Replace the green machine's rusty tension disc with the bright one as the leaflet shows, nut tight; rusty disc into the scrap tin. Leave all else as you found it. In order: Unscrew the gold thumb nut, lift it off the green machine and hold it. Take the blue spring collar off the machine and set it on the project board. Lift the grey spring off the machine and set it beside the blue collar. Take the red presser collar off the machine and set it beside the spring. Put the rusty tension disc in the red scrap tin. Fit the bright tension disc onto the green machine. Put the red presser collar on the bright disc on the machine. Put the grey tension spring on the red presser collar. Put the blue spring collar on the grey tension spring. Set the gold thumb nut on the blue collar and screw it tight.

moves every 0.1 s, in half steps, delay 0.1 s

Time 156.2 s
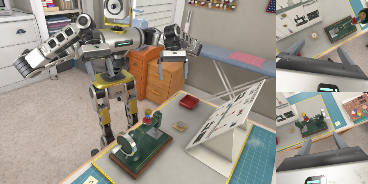C534 R473585393532581451420495440071e397581407 L546600426510587452402500479110e586585498

R565514476535566497500e584436482
R568514475537566498491e577434492
R570516473537564496500e576436501
R572516474535566495496e580442506
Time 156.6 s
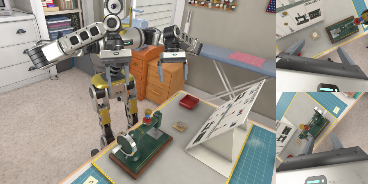C534 R488588387510593464401505486054e417567402 L547601426511587453403500477110e586584498

R574518475535566495500e588466507
R579522474535564495500
R581538473531554496500
R577550473525544496500
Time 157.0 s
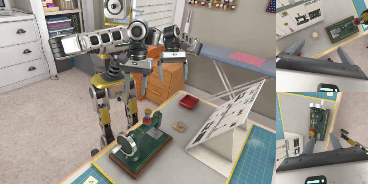C534 R504592381500599487407504537050e437559403 L547600426511587453403500477110e586584498

R558548480516528497500
R536538487508512496500
R517522493
hold
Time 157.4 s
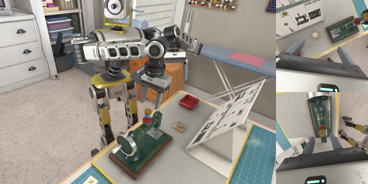C534 R517601377499600500418499557050e453563406 L547600426511587453403500477110e586584498

hold
hold
hold
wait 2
R493516502500500500497
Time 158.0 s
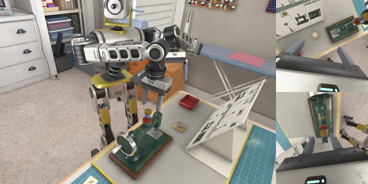C534 R517602376500600500418500557050e453564406 L547600426511587453403500477110e586584498

R485532501500500500492
R487538500 L500500500
R496534499
R500520500
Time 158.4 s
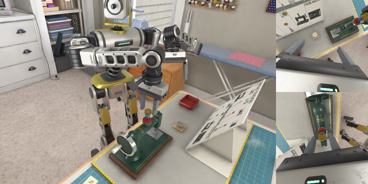C534 R515609376500600500418500557042e450567404 L546600426511587453403500477110e586584498

hold
hold
R500498500500500500476
hold
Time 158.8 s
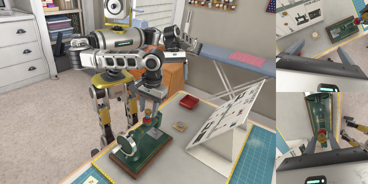C534 R515610376500600500418500557040e449568404 L547600426511587453403500477110e586584498

hold
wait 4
R502500501500450500500
R502500501500400500500
R500500500500384500500
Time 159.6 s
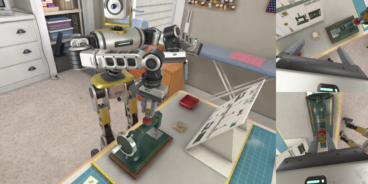C534 R515610376500600500410500544027e450568404 L547600426511587453403500477110e586584498

R500500500500382500500
R500500500500382500500
R500500500500382500500
R500500500500382500500
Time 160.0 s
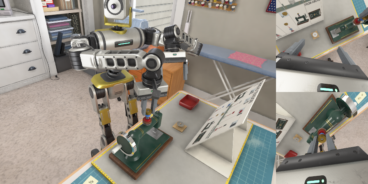C534 R515610376500600500409500458027e450569404 L547600426511587453403500477110e586584498

R500500500500382500500
R500500500500382500500
R500500500500382500500
R500500500500382500500
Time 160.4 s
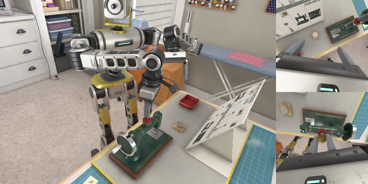C534 R515610376500600500477500403027e450569404 L547600426511587453403500477110e586584498

R500500500500382500500
R500500500500382500500
R501500498500382500500
R501500498500382500500
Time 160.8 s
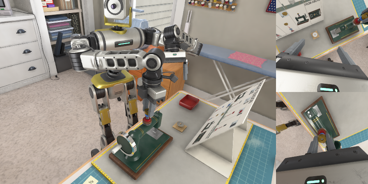C534 R515610376500600500562500421027e450570403 L547600426511587453403500477110e586584498

R501500498500382500500
R501500498500382500500
R501500498500382500500
R501500498500382500500
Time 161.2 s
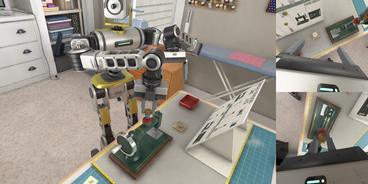C534 R515610376500600500600500499027e450570403 L547600426511587453403500477110e586584498

R501500498500390500500
R501500498500432500500
hold
hold
